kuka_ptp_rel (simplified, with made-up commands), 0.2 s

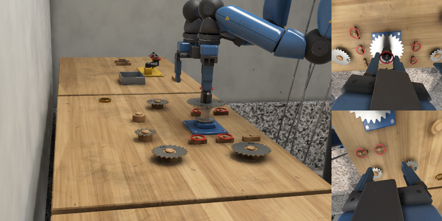R joints -10 -1 112 0 -111 -79, 415 -156 123, 0 0 -100, 100 -2 0, 81. L joints -31 7 105 0 -112 16, 415 13 140, 0 0 -100, -26 -97 0, 41. Torso joints 828. Base. Camera 836 1271 430, -22 -94 -27, -97 22 3

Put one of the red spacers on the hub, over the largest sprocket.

R: PTP_REL {A1 -0.09, A2 -0.01, A3 0.04, A4 -0.03, A5 -0.03, A6 0.08}
L: PTP_REL {A1 0.04, A2 -0.16, A3 -0.37, A4 0.02, A5 0.55, A6 -0.03}
L: GRIP(28.5)
